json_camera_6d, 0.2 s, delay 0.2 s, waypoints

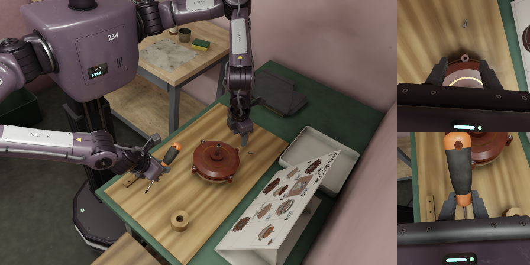R -116 111 944, 41 20 89, 70 56 -45, 26. L 156 18 1092, 10 64 76, 38 68 -62, 55. Base. Camera 924, 8 -69 -72
{"right": {"position": [-0.116, 0.111, 0.944], "rotation": [0.588, -0.804, -0.091, 0.698, 0.560, -0.445], "gripper": 0.026}, "left": {"position": [0.156, 0.018, 1.092], "rotation": [0.918, -0.355, 0.179, 0.385, 0.680, -0.624], "gripper": 0.055}, "base": [0.000, 0.000, 0.000]}

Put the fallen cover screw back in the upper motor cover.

{"right": {"position": [-0.117, 0.111, 0.944], "rotation": [0.587, -0.804, -0.094, 0.694, 0.560, -0.453], "gripper": 0.000}, "left": {"position": [0.193, 0.040, 1.144], "rotation": [0.903, -0.430, -0.022, 0.317, 0.699, -0.642], "gripper": 0.055}, "base": [0.000, 0.000, 0.000]}
